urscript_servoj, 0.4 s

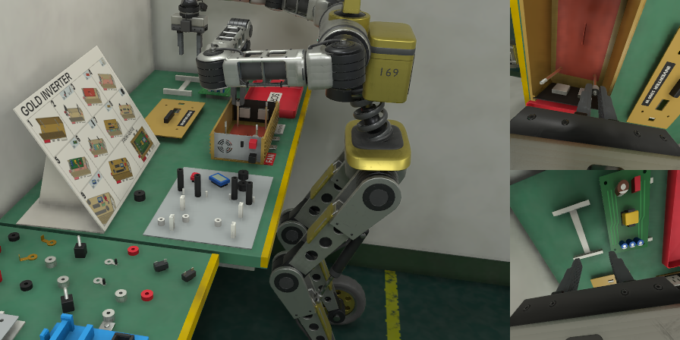R joints 91 50 -86 68 89 -95 -66, 536 -367 138, 0 0 -100, -99 10 0, 50. L joints 82 -3 -87 94 82 -94 4, 332 -100 85, 0 0 -100, 100 -4 0, 13. Torso joints 366. Base. Camera 104 1457 710, 10 -87 -48, -99 -13 3
servoj([1.5936, 0.8723, -1.5015, 1.1871, 1.5531, -1.6539, -1.1556]) # right
rq_move(138) # right
servoj([1.4279, -0.0481, -1.5121, 1.6422, 1.4313, -1.6464, 0.0662]) # left
rq_move(225) # left
set_torso([0.366])
set_base([0.000, 0.000, 0.0000])

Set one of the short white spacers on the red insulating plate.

servoj([1.4117, -0.0479, -1.5273, 1.6384, 1.4140, -1.6328, 0.0633]) # left
rq_move(255) # left
set_base([0.000, 0.000, -0.0003])
